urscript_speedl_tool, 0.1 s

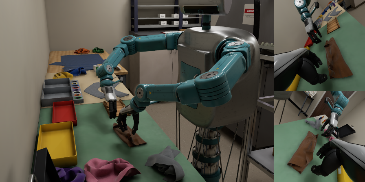R -122 510 1219, 0 100 -3, 23 -3 -97, 37, tips 15 21 124, 21 73 125, 4 72 125. L -34 509 1042, -1 100 1, 76 1 -65, 33, tips 15 -23 124, 21 -71 125, 4 -71 125. Base. Camera 589, 0 31 95, 100 0 0

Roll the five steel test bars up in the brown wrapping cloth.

speedl(in_tool([0.033, 0.049, 0.009, 0.08, 0.04, 0.08]), a=5) # right
rq_move(153) # right
set_thumb([0.000, 0.000, 0.000]) # right
set_index([0.000, 0.000, 0.000]) # right
set_middle([0.001, 0.013, 0.000]) # right
speedl(in_tool([0.018, -0.003, 0.003, -0.05, -0.02, -0.60]), a=5) # left
rq_move(166) # left
set_thumb([0.000, 0.000, 0.000]) # left
set_index([0.000, 0.000, 0.000]) # left
set_middle([0.000, 0.000, 0.000]) # left
set_base([0.000, 0.000, 0.00])
